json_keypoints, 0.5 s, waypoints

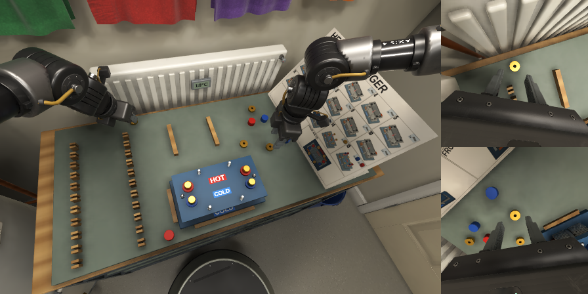R 514 -270 86, 0 0 -100, -94 35 0, 46. L 711 166 85, 35 -20 -92, -51 -86 0, 46. Base. Camera 268 73 638, 42 -25 -87, -32 -94 12
{"right": {"points": [514.6, -270.2, 206.1, 544.9, -281.5, 86.0, 483.5, -258.4, 86.2]}, "left": {"points": [669.9, 190.2, 194.5, 694.8, 137.4, 84.7, 728.1, 193.9, 84.6]}, "base": [0.0, 0.0, 0.000]}

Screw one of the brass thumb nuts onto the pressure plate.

{"right": {"points": [514.0, -268.0, 151.3, 544.2, -279.2, 31.1, 482.9, -256.2, 31.4]}, "left": {"points": [670.4, 190.0, 194.9, 695.3, 137.2, 85.0, 728.6, 193.7, 85.0]}, "base": [0.1, 0.0, 0.000]}
